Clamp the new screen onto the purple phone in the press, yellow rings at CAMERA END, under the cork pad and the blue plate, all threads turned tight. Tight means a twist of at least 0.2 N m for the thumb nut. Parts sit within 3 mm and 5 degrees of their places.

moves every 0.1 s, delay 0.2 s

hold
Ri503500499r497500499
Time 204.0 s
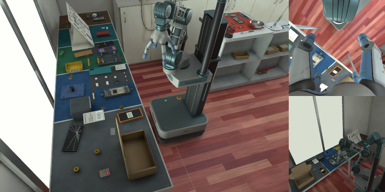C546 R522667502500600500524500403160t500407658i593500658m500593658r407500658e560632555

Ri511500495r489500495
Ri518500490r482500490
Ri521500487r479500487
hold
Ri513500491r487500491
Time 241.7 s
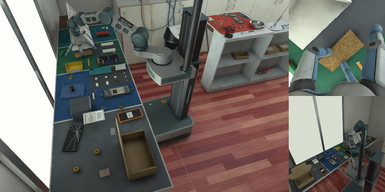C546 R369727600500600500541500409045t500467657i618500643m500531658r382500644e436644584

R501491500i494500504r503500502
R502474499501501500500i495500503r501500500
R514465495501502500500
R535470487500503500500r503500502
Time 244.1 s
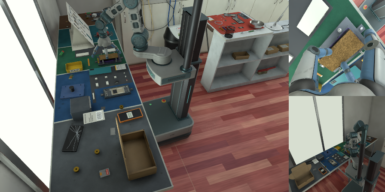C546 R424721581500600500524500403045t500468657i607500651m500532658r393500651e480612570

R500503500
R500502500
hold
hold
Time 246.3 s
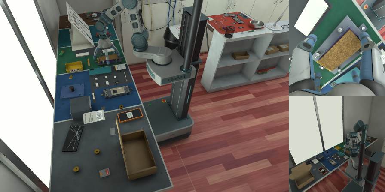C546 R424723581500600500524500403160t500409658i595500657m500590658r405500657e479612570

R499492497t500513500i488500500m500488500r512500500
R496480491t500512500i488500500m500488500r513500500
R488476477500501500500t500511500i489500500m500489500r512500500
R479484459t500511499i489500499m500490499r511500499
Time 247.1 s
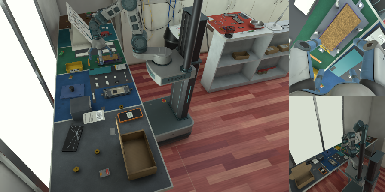C546 R415715563500600500522500402127t500428657i574500658m500574658r427500657e478612563

R469501441499501500500t500511500i489500500m500489500r512500500
R470500441t500512500i488500500m500489500r512500500
R470500441500501501500t500512500i488500500m500488500r512500500
R470500441500501501500t500512500i488500500m500488500r512500500
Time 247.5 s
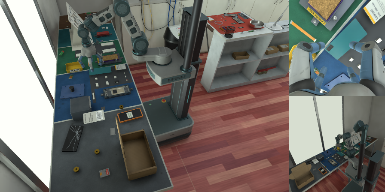C546 R402715538501600500520500402100t500442658i561500658m500561658r441500658e465616551

R470500441t500512500i488500500m500488500r512500500
R469500442499501501500t500512500i488500500m500488500r512500500
R470500445t500513500i487500500m500487500r512500500
R474501450500501501500t500506500i487500500m500487500r511500500
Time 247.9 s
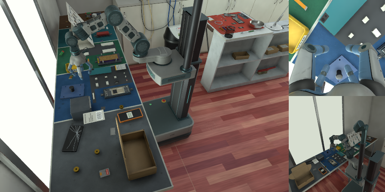C546 R389715513501600500519500402072t500457658i547500658m500548658r454500658e454624537

R478501458t500505500i494500500m500494500r505500500
R482502467499501501500i494500500m500494500r505500500
R488502479t500505498i495500498m500495498r505500498
R494501491t500501500i499500500m500498500r501500500
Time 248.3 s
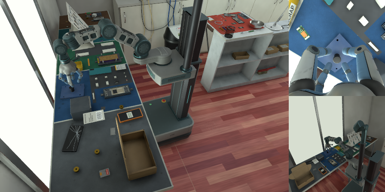C546 R379715494501600501518501402050t500466658i535500658m500536658r465500658e444638524

Ri499500500m500499500r501500500
Rt500498501
hold
R500501500
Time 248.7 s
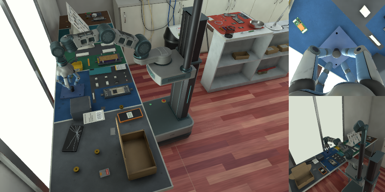C546 R377716490500600500517500402046t500468658i533500657m500533658r467500657e441643520

R500510501
R499519501
R499522500
R499520500
R500514500
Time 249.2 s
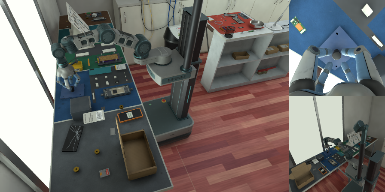C546 R377720490500600500517500402046t500467658i532500657m500533658r468500657e441644520

R500508500
R500504500
hold
hold
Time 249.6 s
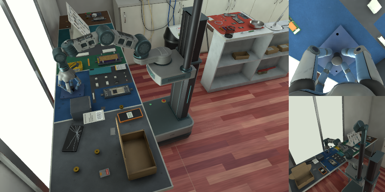C546 R376726490500600500517500402046t500467658i532500658m500533658r468500657e440646520

hold
Rt500505500i495500500m500495500r505500500
hold
Rt500506500i495500500m500495500
Rt500506500i495500500m500495500r505500500
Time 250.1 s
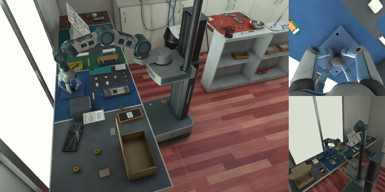C546 R376727490500600500517500402042t500470658i530500658m500531658r470500657e440646520

Rt500506500i495500500m500495500r505500500
Rt500506500i495500500m500495500r505500500
Rt500506500i495500500m500495500r505500500
Rt500506500i495500500m500495500r505500500
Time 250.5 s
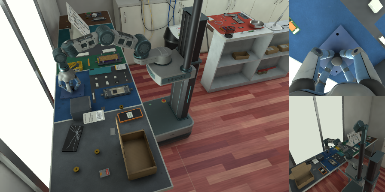C546 R376727490500600500517500402029t500477658i525500658m500525658r475500657e440646520

Rt500500499i495500500m500495500r505500500
Ri500500499m500499500r505500500
Rt500511495i487500493m500486493r512500494
Rt500521490i474500485m500474485r524500485
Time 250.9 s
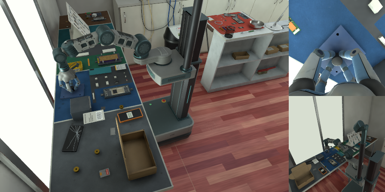C546 R376726490500600500517500402023t500479658i522500658m500521658r479500658e440646520

Rt500523488i469500481m500470481r529500481
Rt500518491i474500486m500475486r523500486
Ri475500486
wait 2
R500483501i474500485m500474485r523500486
R502467504
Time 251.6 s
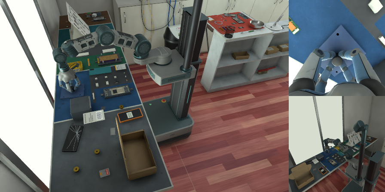C546 R376727490500600500517500402019t500481657i520500657m500520657r481500657e440646520

R510460518t500520489i471500482m500471482r526500483
R520466535500499500500t500522488i468500480m500468480r530500481
R526478549500498500500t500524486i466500477m500466477r532500478
R529490555t500524487i466500478
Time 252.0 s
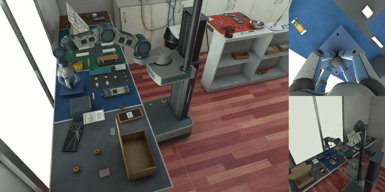C546 R378717493500600500517500402019t500482657i520500657m500520657r482500657e443640522

R531497557500499500500
R531498557500498500500t500523487m501466477
R532498557501498499500
R532499556501498499500
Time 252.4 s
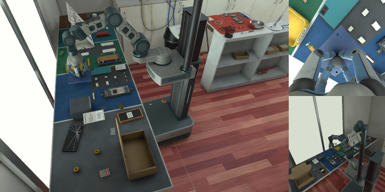C546 R389712514499600499519500402019t500482657i520500657m500520657r482500657e455623537

R531499556
R531498557500499499500
R531498557500498499500e528490525
R531498556
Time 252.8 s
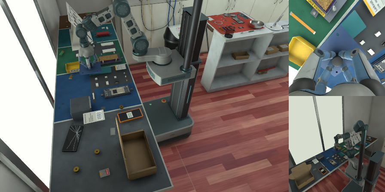C546 R403712538499600500522500402019t500482657i520500657m500520657r482500657e467615551

R531499555501498499500
R530499555
R527499550500499499500
R523500543500499500500
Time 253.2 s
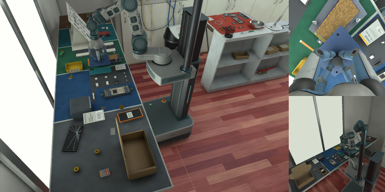C546 R416712561499600500525500403019t500482657i520500657m500520657r482500657e479611561

R518503533
R512505523501499500500m501466476
R506504511m501466476
Rm501466477
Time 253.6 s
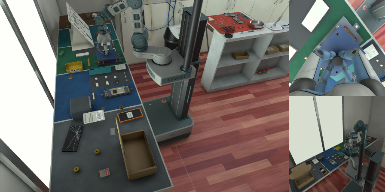C546 R426712579499600499526500403019t500482657i520500657m500520657r482500657e487611569

Rm501466477
Rm501466477
Rm502466477
R501500500m502466477
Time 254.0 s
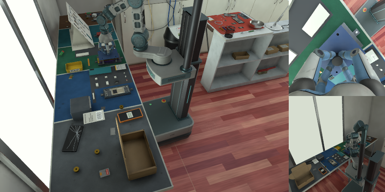C546 R427714582499600500527500404019t500482657i520500657m500520657r482500657e488611570

R501502500500500499500m502466477
R501504500m502466477
R500505500m502466477
R501507500m502466477
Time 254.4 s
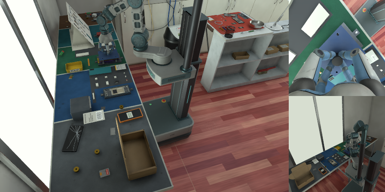C546 R427715582500600500527500404019t500482657i520500657m500520657r482500657e487611570

R501508500m502466476
R500508500m502466476
R500507500m502466476
R500505500m502466477
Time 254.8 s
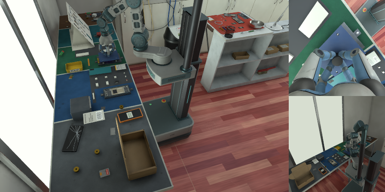C546 R428718582500600500527500404019t500482657i520500657m500520657r482500657e485611570

Rm502466477
Rm502466476
Rt501522488m502466477
Rm502466477r532499478
R500500500t500517492i473500485m502473484r525500485
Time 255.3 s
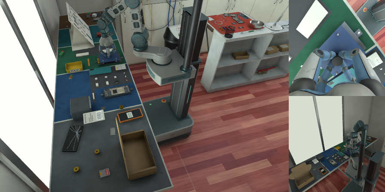C546 R427720582500600500527500404019t500482657i520500657m500520657r482500657e483611571

Rt500506498i490500496m501490496r509500496
Rt500499500i501500500m500501500r499500500
Rt500497500i503500500m500503500r497500500
Rt500495499i505500499m500505499r495500499
Rt500489499i510500499m500510499r489500499
Rt500490500i509500500r491500500
Rt500494500i505500500m500505500
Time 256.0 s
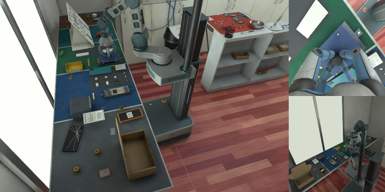C546 R427720582500600500527500404028t500477657i524500657m500524657r478500657e483611571

hold
Ri499500500
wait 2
R501485496500499500500t500501499i498500499m500497499r502500499
R503473488500497500500t500506498i491500497m500491497r509500497
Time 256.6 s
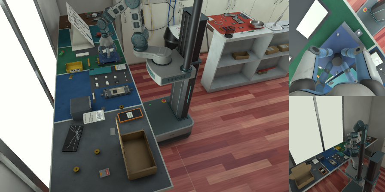C546 R427720582500600500527500404042t500469657i531500657m500531657r470500657e483611571

R509475469500494500500t500502500i496500499m500496499r503500499
R514486452500492500500t500506498i490500496m500490496r510500496
R516495441500490500500t500496502i504500502m500504502r496500502
R517500438500490500500t500497501
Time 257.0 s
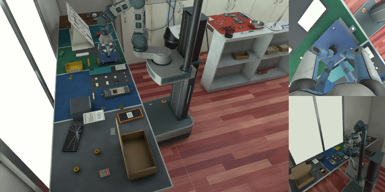C546 R430712574500600500532500405033t500473656i525500655m500525655r475500655e490610567

R517502438499489499500t500496502r493500503
R517502438499489499500
R518502438500490499500
R518502438500490500500
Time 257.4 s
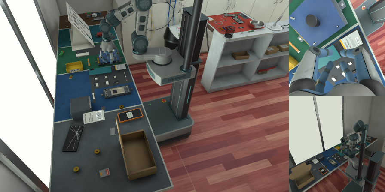C546 R437712548500600500546500411039t500470657i528500657m500528657r472500657e498611560

R517502438499489500500
R517502438499489500500
R517502438499490500500e495499472
R517502438499490500500
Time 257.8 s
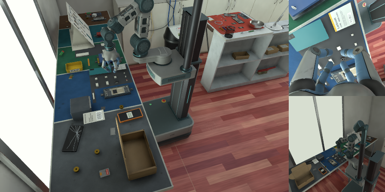C546 R444713522500600501559501419040t500470657i529500657m500529657r471500657e499611553

R517502438499490500500
R517502439500489500500
R517502438500489500500
R517502438499490500500
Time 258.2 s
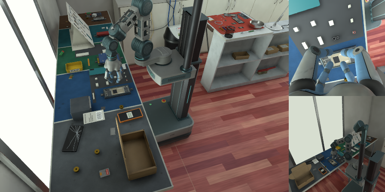C546 R451713496500600500570500429040t500470657i529500657m500529657r471500657e496610540

R517502439499490500500
R517502441499490500500
R516503445499491500500
R513506453499492500500
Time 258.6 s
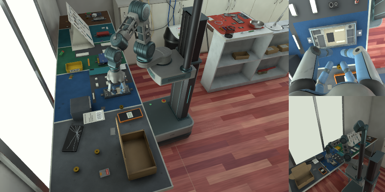C546 R458714471500600501580501440040t500470657i529500657m500529657r471500657e492612524

R508511468499493500500
R505514481499495500500
R502510492
hold
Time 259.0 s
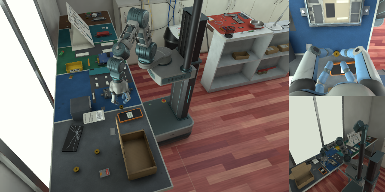C546 R463718453500600501586500449040t500470657i529500657m500529657r471500657e491615509

hold
hold
hold
hold
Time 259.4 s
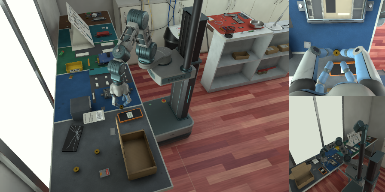C546 R463720452500600500587500450040t500470657i529500657m500529657r471500657e490616506

R500500501
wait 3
R499510500
R499519500
R499522500
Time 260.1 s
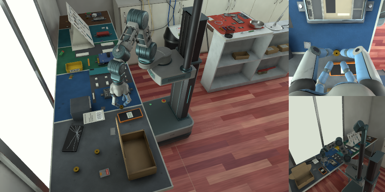C546 R463720452500600500587500450040t500470657i529500657m500529657r471500657e490616507

R500518500
R500513501
R500508500
R500504500
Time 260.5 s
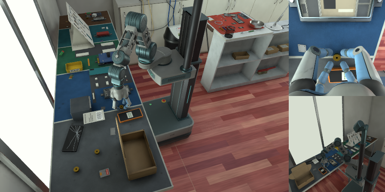C546 R463728452500600500587500450040t500470657i529500657m500529657r471500657e488618503

hold
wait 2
Rt500505500i495500500m500496500r504500500
hold
Rt500505500m500495500r504500500
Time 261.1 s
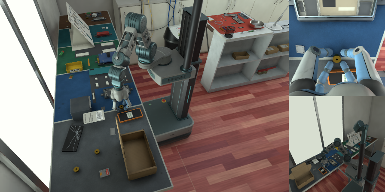C546 R463730452500600500587500450040t500470657i529500657m500529657r471500657e488619502

Rt500505500i495500500m500495500r504500500
Rt500505500i495500500m500495500r504500500
Rt500505500m500495500r504500500
Rt500505500i495500500m500495500r504500500
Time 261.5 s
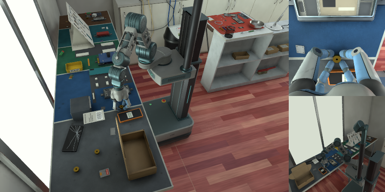C546 R463730452500600500587500450029t500476658i524500657m500524657r475500657e488619502

Rt500500499i499500500m500501500r504500500
Rt500502499i498500499m500498499r501500499
Rt500509495i488500493m500486493r512500494
Rt500517492i477500487m500475487r522500488
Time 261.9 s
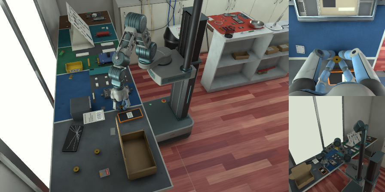C546 R463730452500600500587500450023t500480658i521500658m500521658r478500658e488619502

Rt500520489i471500482m500470482r528500483
Ri472500483
hold
hold
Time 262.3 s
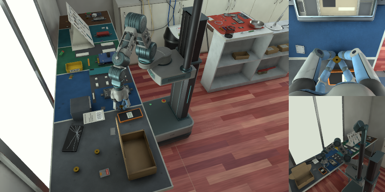C546 R463730452500600500587500450019t500481657i519500656m500520657r480500656e488619502

R500483501
R499466504
R496462522
R493469541
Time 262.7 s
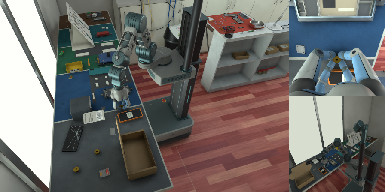C546 R463728452500600500587500450019t500482656i519500656m500520657r480500656e488618503

R490482556
R489492563
R489498566e509494546
R489500566e512497544
